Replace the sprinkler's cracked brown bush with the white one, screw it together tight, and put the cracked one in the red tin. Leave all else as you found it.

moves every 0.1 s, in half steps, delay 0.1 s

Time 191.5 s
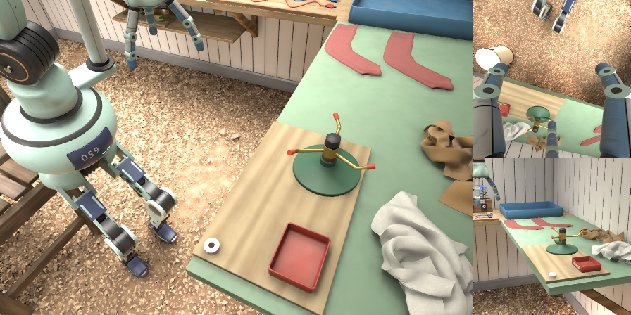C548 R454576400500600500560500580142t500418647i571541647m429541647e370493413

hold
B505500500
B516500500
B531500500
B545500499
B554500499
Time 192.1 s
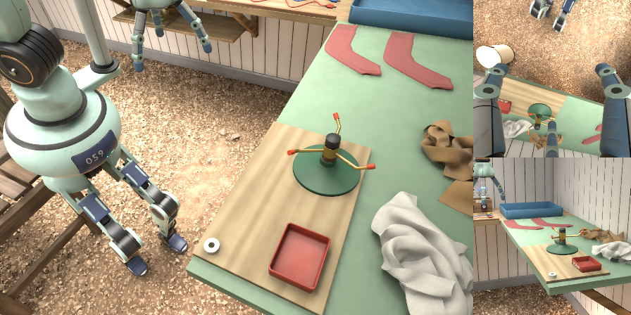C548 R460576395500600500560500580142t500418647i571541647m429541647e375493409

B558500499
B555500499
B548500500
B535500500
B521500500
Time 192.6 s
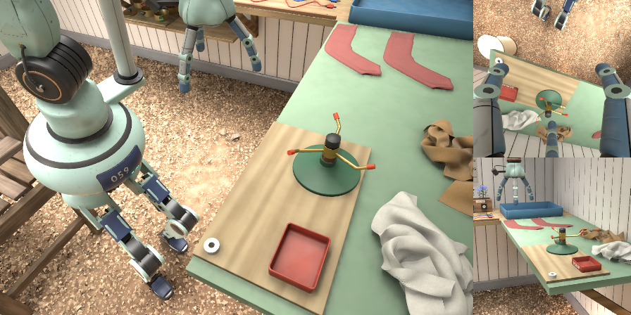C548 R484576377500600500560500580142t500418647i571541647m429541647e398493392

hold
hold
hold
hold
hold
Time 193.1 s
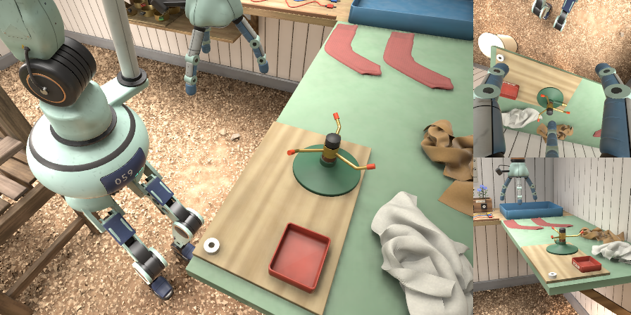C548 R486576376500600500560500580142t500418647i571541647m429541647e402493389

hold
hold
R504502499500508500500t500503500i497498500m503498500
R512506499500516500500t500512500i490494500m510494500
R519510495500530500500i490494500m510494500
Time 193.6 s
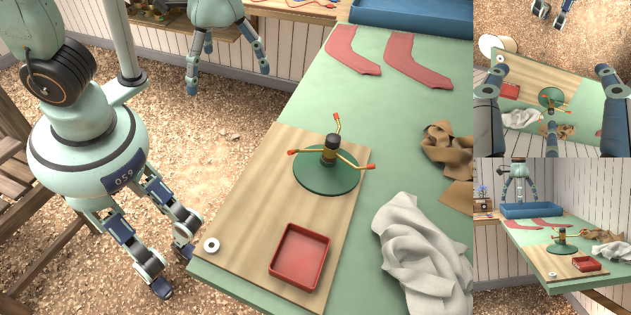C548 R487576375500600500563500578142t500420647i569539647m431539647e402493389

R525514496500546500500t500510499i491495499m509495499
R532518493500566500500t500506499i491495499m509495499
R539520492500580500500t500505500i490495500m510495500
R544524491500588500500t500505500i489494500m511494500
R545524493500594500500t500507500i489494500m511494500
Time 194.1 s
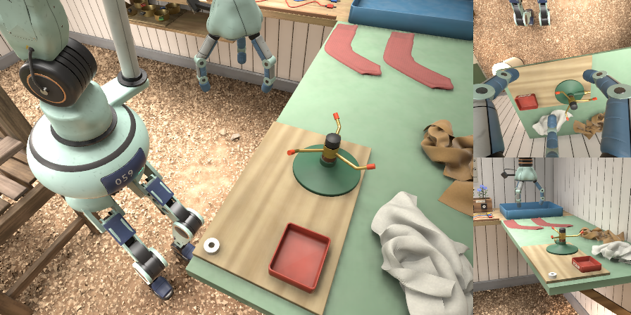C548 R495581373500600500595500532108t500435646i552530647m448530647e411494387

R547524491499598498500t500508500i490494500m510494500
R547524491499596498500t500509500i490494500m510494500
R544524491500596500500t500509500i490494500m510494500
R545526490500596500500t500509500i490494500m510494500
R545526490499594498500t500508500i490494500m510494500
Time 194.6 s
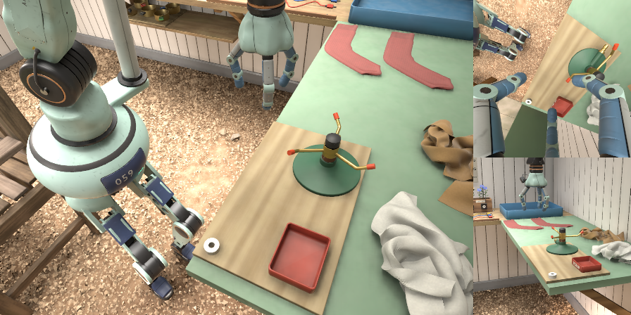C548 R507588371499600500584501445076t500448646i537521647m463521647e424498385

R547526491499596498500t500512500i491495500m509495500
R547524491500598497500t500512500i496497500m504497500
R547524491500596497500t500512500i497498500m503498500
R545524490500596500500t500501500
R545524490500596500500t500510497i483491494m517491494
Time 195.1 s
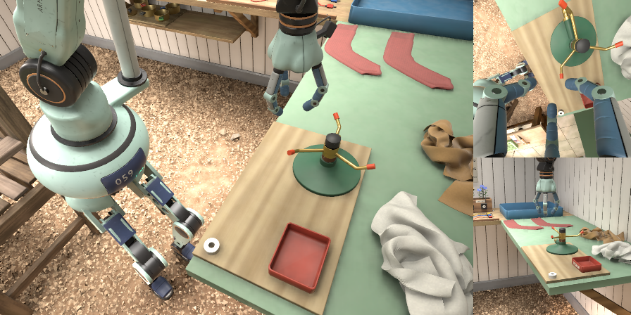C548 R520594368500600500509500400050t500464646i528516647m472516647e437504383

R544524491499596498500t500505500i499500500m501500500
R544524491499596498500t500504501
R547526491499596498500
R547526491500596500500
R542524492500590500500t500501500
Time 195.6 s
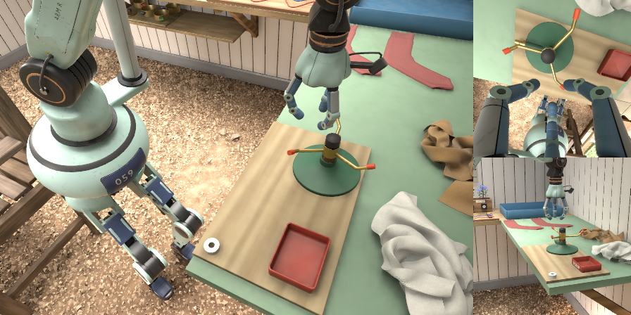C548 R533601366500600500427500431044t500469647i526515646m474515646e449512381

R539522492499584498500
R535518493499570498500
R529514495500556500500
R520510497500540500500
R513508497499524498500
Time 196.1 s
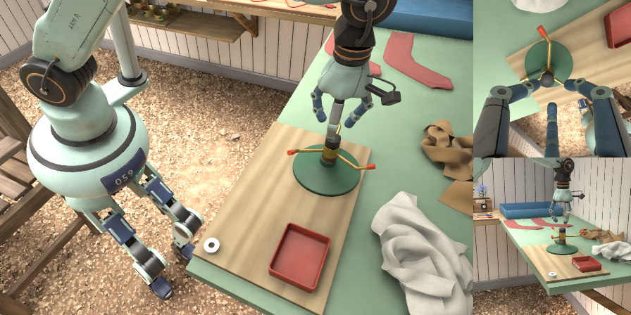C548 R542606364499600500400499491045t500470647i526515646m474515646e459521379

R506504498499510498500
hold
hold
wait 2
R501516507
R501532512
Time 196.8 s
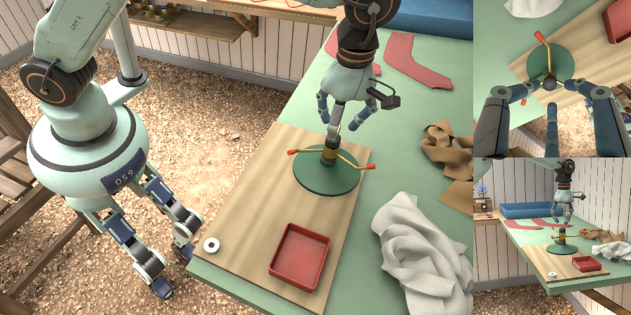C548 R543607364500600500400500498045t500470647i526515646m474515646e460522379

R502542509
R501542507
R501532504
R500518500t500506500i495497500m505497500
R500508500t500504499i497498499m504498499
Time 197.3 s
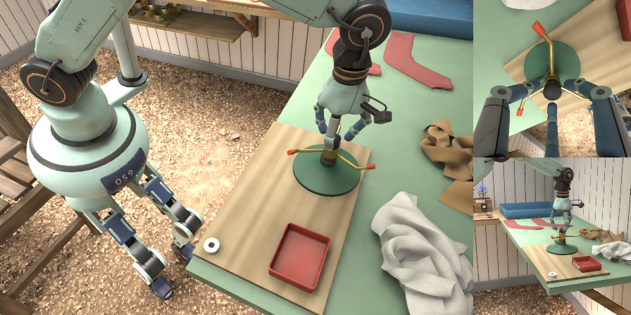C548 R543617366500600500400500498044t500470647i526515647m474515647e462524380

R500504500t500514495i483490493m517490493
Rt500505500i496498500m504498500
Ri502501502m497502502
Rt500507497i490494495m511493495
Rt500520489i474485483m527484482
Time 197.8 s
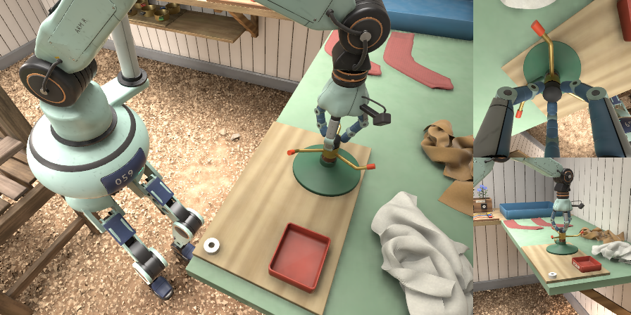C548 R543618366500600500400500498031t500478646i520512646m479512646e463525379

R500502500500498500500t500522487i472483481m529483480
R500502500500488500500t500519490i476486485m525486484
R500502500500472500500t500521488i473484482m529484481
R500502500500452500500t500524486i470483478m532483477
R498502501500434500500t500526484i468480475m536482473
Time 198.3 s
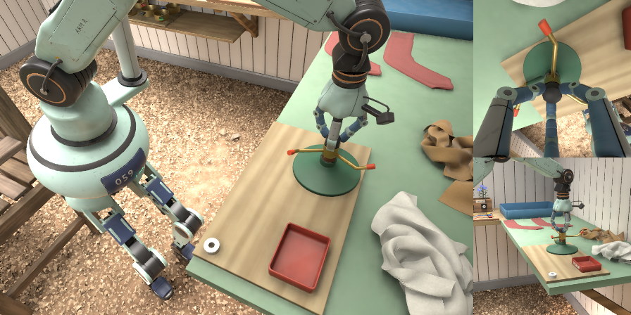C548 R544618365500600500401500483025t500480644i517512644m480508645e463525379

R498500501500412500500i470478475m538485473
R498498501500392500500i473476476m539489474
R498496501500384500500t500526484i477472477m541493474
R497494502500380500500
R497494502500378500500i478471477m541494474
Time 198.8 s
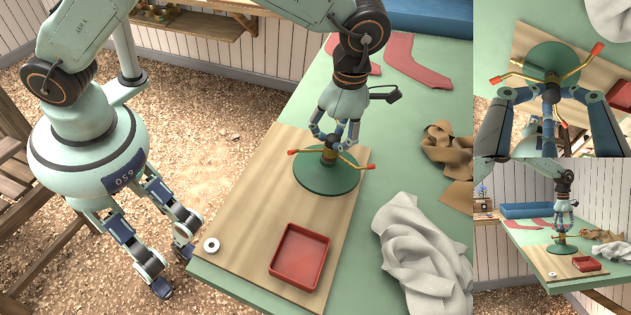C548 R544619366500600500452500412024t500480644i513514644m479504644e463525379

R500496500500378500500i474473475
R502496499500382500500
R502496499500384500500i468476474m535487475
R504496499500382500500
R504496502502380499500i466478473m532485476
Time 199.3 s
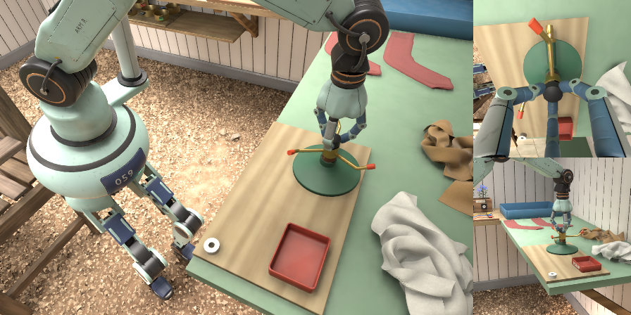C548 R543618365500600500558500419024t500480644i520509645m485510644e463525379

R504496502502382499500
R504496502500382500500
R502496503500382500500
R502496503500382500500
R500496503500380500500
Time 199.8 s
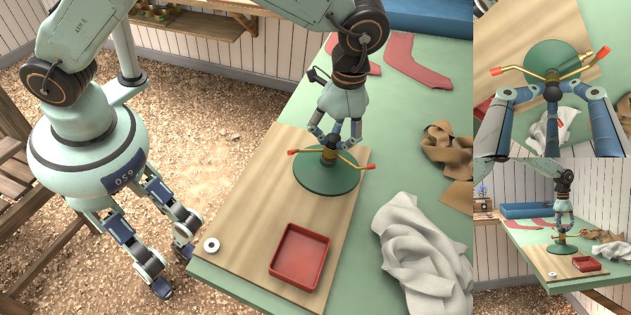C548 R543618365500600500599500515024t500480644i520509645m484510644e462525379

R500496503498380501500
R500496503498382501500
R498496501500384500500
R498496501500382500500
R498496501500380500500
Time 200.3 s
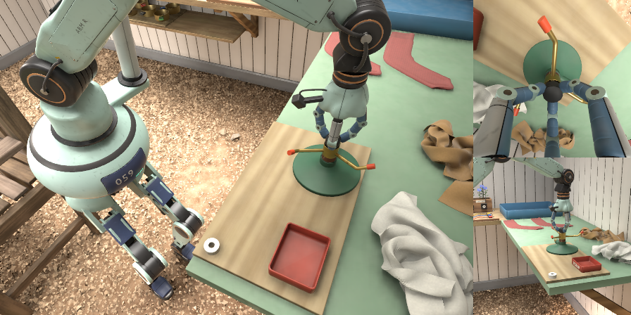C548 R544618365500600500530500595024t500480644i520509645m484510644e463525379

R497496500500382500500
R497496500499380498500
R497496500499382498500i466479473m532485476
R496496498498388501500t500520489i473483482m526488484
R498496497498410501500t500507497i490493496m510496496
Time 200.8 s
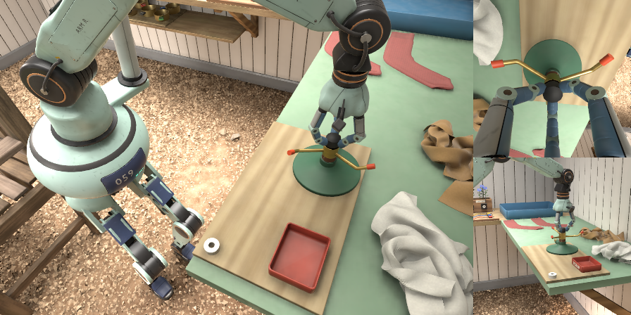C548 R544618366500600500427500569024t500480644i520510645m484510644e463525379

R498496497499438498500t500499500i501500500m500501500
R498496497500466497500t500497500i503500500m498502500
R500498497t500496500i505501500m498503500
R500498497500500500500m499502499
R500500500i502501500
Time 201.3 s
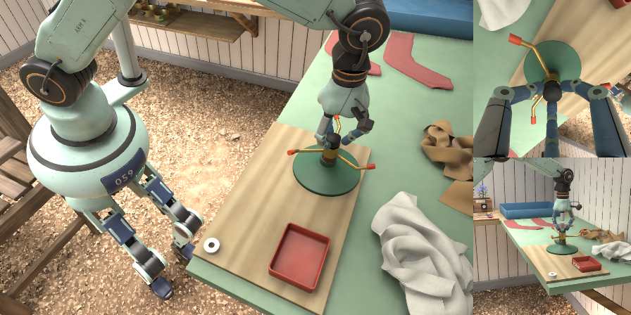C548 R543618366500600500406500535033t500476645i523511645m479512645e462525379

R500500500500506500500m500501499
R500500500500532500500
R499500498500562500500
R499500498500590500500
R500500500500610500500
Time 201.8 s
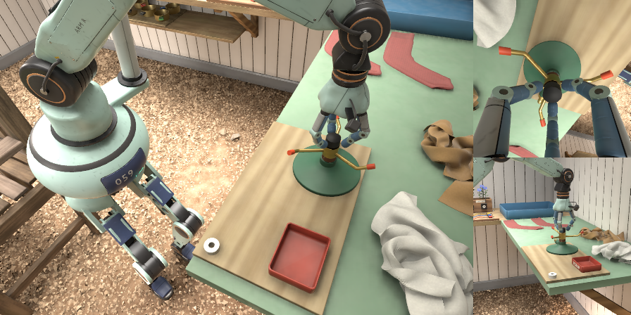C548 R543618365500600500423500563035t500475645i524512645m479513644e462525379

R500500500500616500500
R500500500500618500500
R500500500500620500500t500498500i501501500m497501501
R500500500500618500500t500497501i501502501
R500500500500616500500t500497501i502502501m496501502
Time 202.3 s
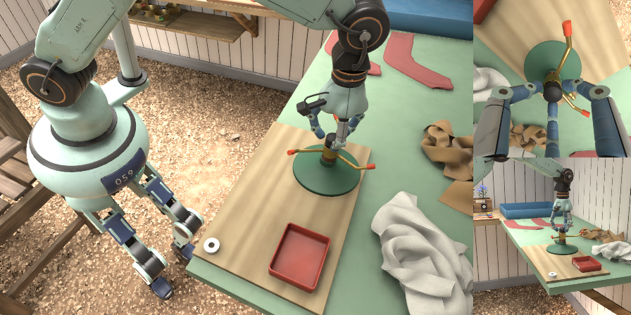C548 R543618365500600500521500598037t500474645i524512645m478514645e462524379

R500500500500620500500t500497501i502502501m497501501
R501500502500620500500i501502501
R501500502502618499500m498501501
R500500500502620499500
R499500498500620500500
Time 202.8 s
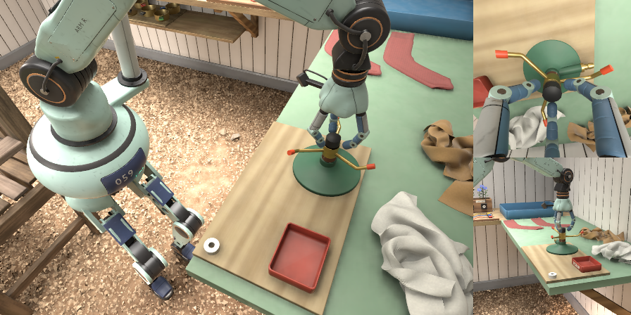C548 R543618366500600500597500525044t500470646i526515647m474515646e462525379

R500500500500618500500
R500500500500618500500
R500500500500618500500
R500500500500618500500
R500500500502618499500
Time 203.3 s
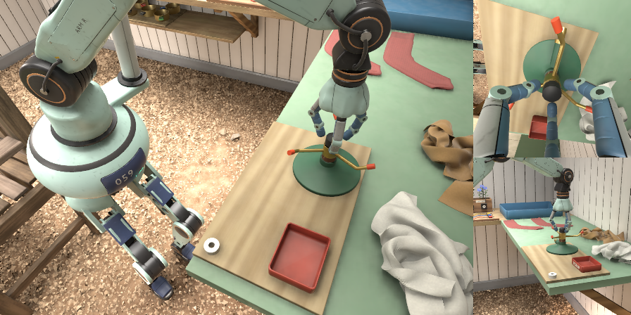C548 R543618365500600500565500424044t500470646i526515647m474515647e463525379

R500500500502620499500
R500500500500616500500
R500500500500618500500
R500500500500620500500
R500500500500620500500
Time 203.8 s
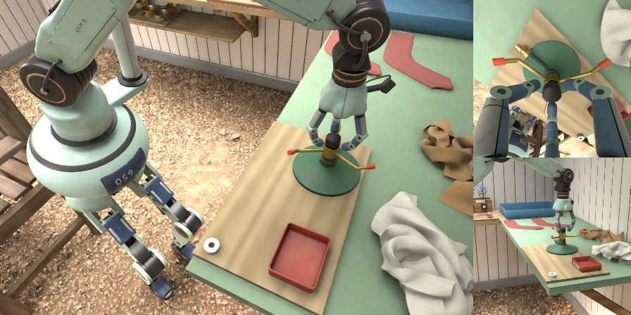C548 R543618366500600500461500408044t500470646i526515647m474515647e462525379

R500500500500618500500
R500500500500616500500t500505501i495497500m505497500
R500500500500600500500t500509501
R500500500500578500500t500505500i495497500m505497500
R500500500500544500500t500505500i495497500m505497500
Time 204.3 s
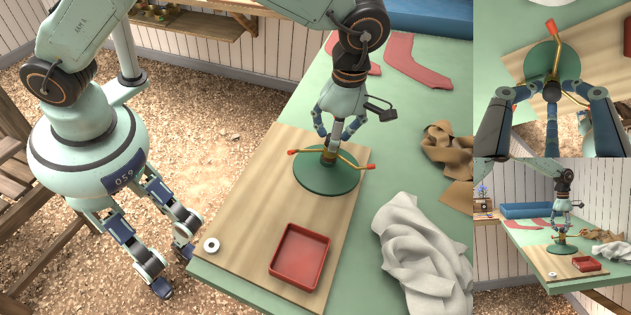C548 R543618366500600500401500486034t500476647i522513647m477513647e462525379

Rt500504499i497498499m504498499
Rt500510496i489494495m511494495
Rt500516493i483490490m518490490
R499500498500494500500t500515493i484491491m517490491
R499498498500470500500
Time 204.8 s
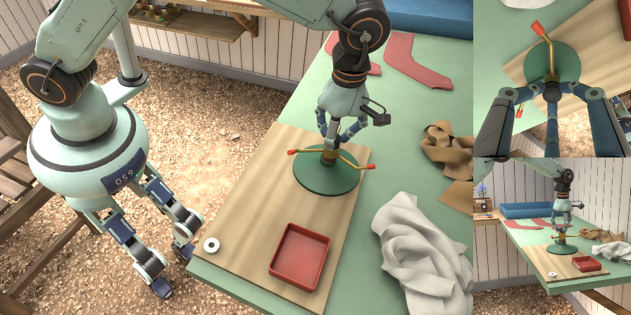C548 R543618366500600500400500497026t500479646i518511646m481512646e462525379

R500498500500438500500t500512495i487492494m514491493
R500498500500408500500t500514494i485490492m517490491
R499496498500390500500t500516492i483488490m520490489
R499498498500384500500t500517492m521489489
R499498498500380500500t500518491i482487489m522489488
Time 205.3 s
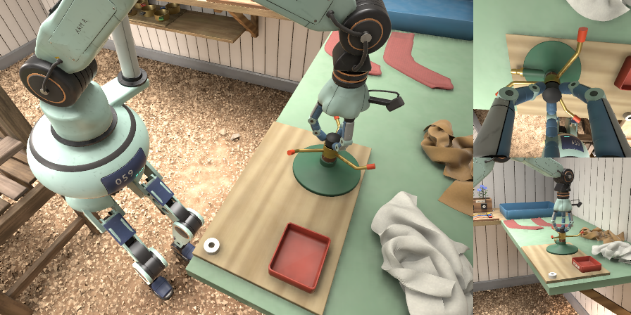C548 R544618366500600500428500430026t500480646i517511645m481510646e463525379

R499496498500382500500
R499496498499380498500t500517492i483488490m521490489
R499498498499382498500
R499496498500382500500
R500496497500380500500i483488490m519490489
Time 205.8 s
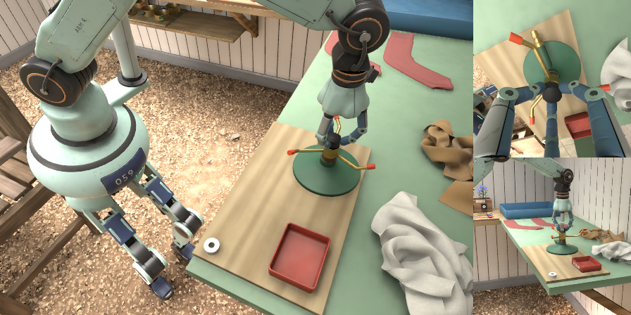C548 R543618366500600500530500405025t500480646i518511646m481510646e462525379

R500498497500382500500
R500496497499380498500
R500496497499382498500t500516492i484489490m519491490
R500498497500380500500
R500496497500380500500
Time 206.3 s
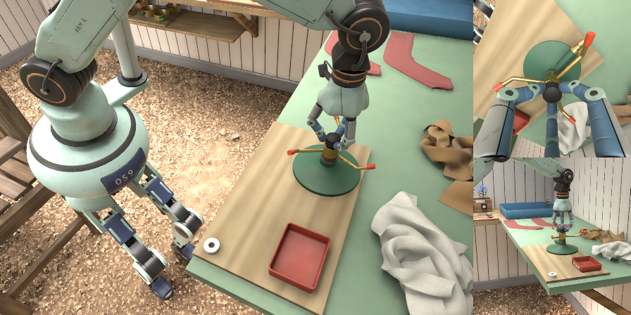C548 R543618366500600500599500485026t500480646i518511646m482511646e462525379

R502496499500382500500t500517491i482488489m519489489
R502498499499382498500t500518491i480487488m520488488
R502496499499382498500
R502496499500382500500
R502496499500382500500
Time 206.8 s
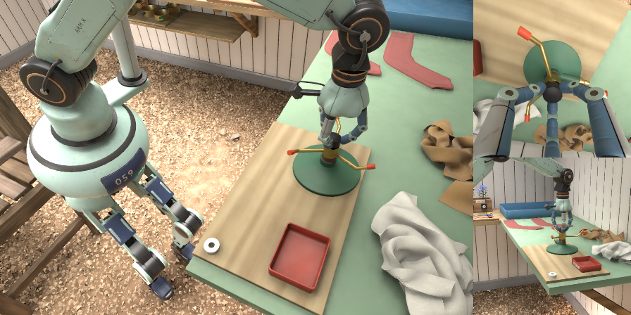C548 R543618365500600500557500582025t500480646i518511646m482511646e462525379

R500496500500380500500
R500496500500380500500t500518491i479486488m521488488
R500496500500382500500
R500496500500380500500
R500496500500384500500t500514493i484489491m516491491
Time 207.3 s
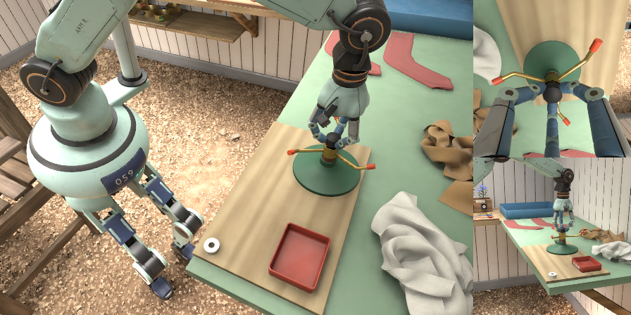C548 R543618365500600500452500588025t500480646i518511646m482511646e463525379

R500498500500398500500t500505498i495496497m506497497
R500498500500420500500t500499500i501500500m499501500
R500498500500454500500t500497500i503501500m498501500
Rt500495500i504502500m497502500
Rt500491500i507504500m494504500
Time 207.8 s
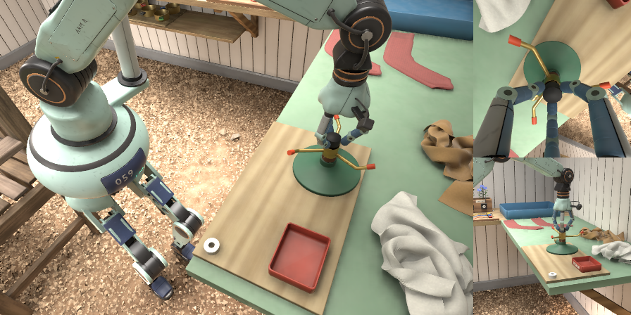C548 R544617365500600500407500536031t500478646i520512646m479512646e463525379

R498500501500500500500t500493500i506503500
Rm496502500
R500500500500506500500
R500500500500532500500
R498500501500562500500
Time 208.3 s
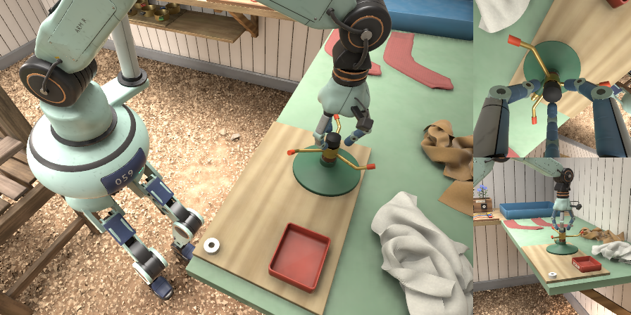C548 R543617366500600500408500540045t500470646i526515646m474516646e462525379

R498500501500588500500
R500500500500608500500
R500500500500616500500
R500500500500618500500
R500500500500618500500i500500501
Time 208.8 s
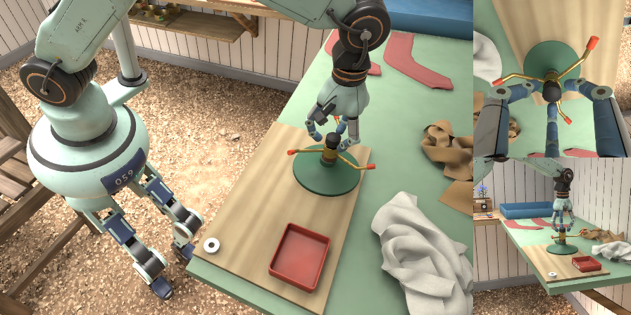C548 R543617366500600500477500597045t500470646i526515646m473516646e462524379

R500500500500618500500
R500500500500618500500
R500500500500618500500
R500500500500618500500
R500500500500618500500
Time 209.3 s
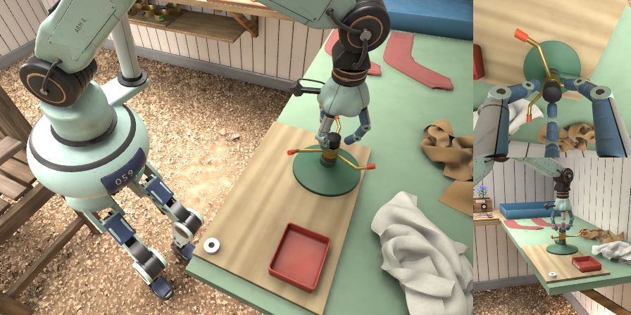C548 R543617366500600500577500564045t500470646i527515647m473516646e462524379

R500500500500620500500
R500500500500620500500
R500500500500618500500
R500500500500618500500
R500500500500620500500
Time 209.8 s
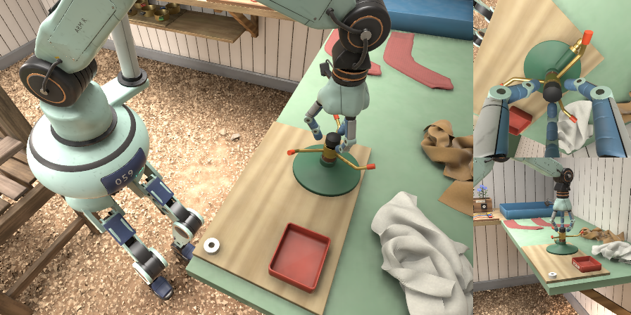C548 R543617366500600500591500460045t500470646i527515647m473516646e462525379

R500500500500620500500
R500500500500616500500
R500500500500616500500
R500500500499620498500
R500500500499618498500
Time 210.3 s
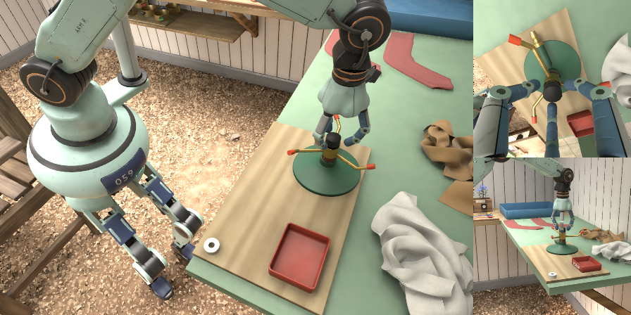C548 R543617366500600500504500400045t500470646i527515647m473516646e463525379

R500500500500618500500
R500500500500620500500
R500500500500620500500
R500500500500616500500t500505501i495497500m504497501
R500500500500598500500t500510501m509495501
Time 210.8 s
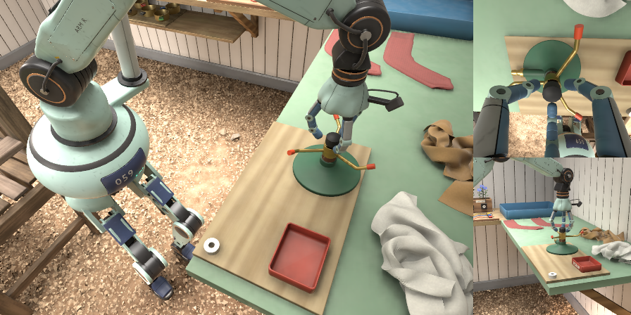C548 R543617366500600500412500452045t500470646i526515647m473515646e462524379

R500500500500580500500t500504500i495497499m508495500
R500500500500546500500t500505500i495497500
Rt500504498i496497498m503498498
Rt500511496i489493495m511494494
Rt500515493i484491491m517490490
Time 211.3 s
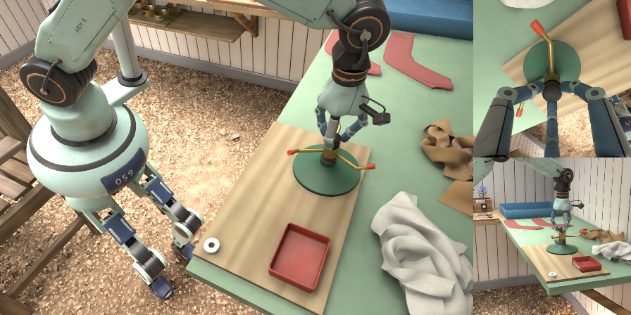C548 R543617366500600500400500498029t500477647i520511646m481511646e462525379

R499498498500494500500t500514494m516490491
R499498498500468500500m515490492
R500498500500438500500
R500496500500410500500t500514493i485490492m517491491
R500496500500392500500m518491491
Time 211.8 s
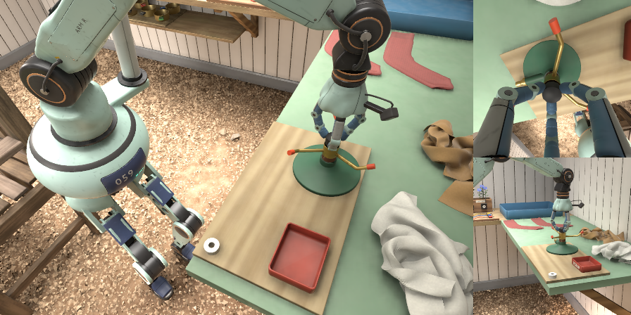C548 R543618366500600500406500467026t500479646i518512645m481510646e462525379

R500498500500382500500t500516493i484488491m519491490
R500496500500380500500t500517492i482487489m522489488
R499496498500382500500t500518491i480486488m523488487
R499496498500380500500
R500496500500380500500
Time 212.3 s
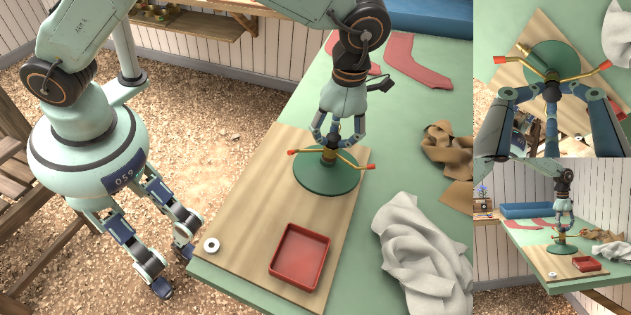C548 R543618366500600500486500401025t500479646i518511645m482510646e462525379

R500496500500382500500
R500496500500380500500
R500496500500380500500
R500496500500382500500
R500496500500380500500
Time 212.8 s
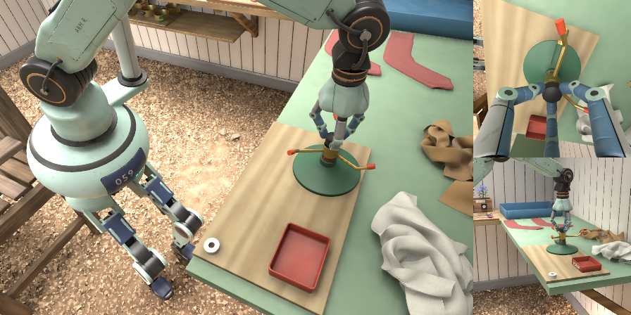C548 R543618366500600500583500443025t500479646i518511645m482510646e462524379

R500496500500380500500
R500496500500380500500
R500496500500382500500
R500496500500382500500i481487488m523489487
R500496500500380500500
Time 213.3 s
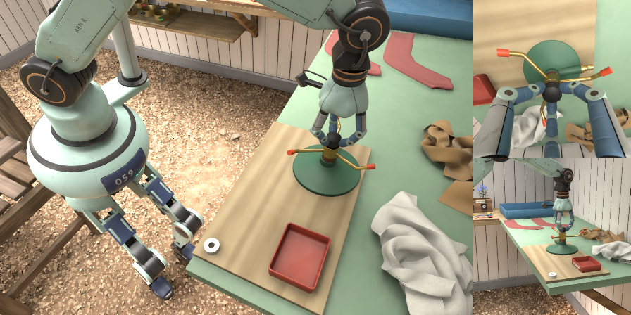C548 R543617366500600500587500549025t500479646i518511645m482510646e462524379

R500496500500380500500
R498496501500380500500
R498496501500380500500
R500496500500382500500
R500496500500380500500
